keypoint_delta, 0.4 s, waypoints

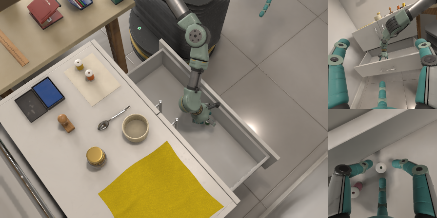R 220 1528 567, 44 90 2, -26 15 -95, 48, tips 0 -32 146, 28 16 146, -28 16 146. L 415 1151 973, -64 7 -76, -76 -13 63, 142, tips 0 82 147, 71 -41 147, -71 -41 147. Camera 1590, 0 93 38, 100 0 0

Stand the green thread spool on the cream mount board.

R499531501499501493504498507t500504500i496498500m503498500 L500500500500500500500500500
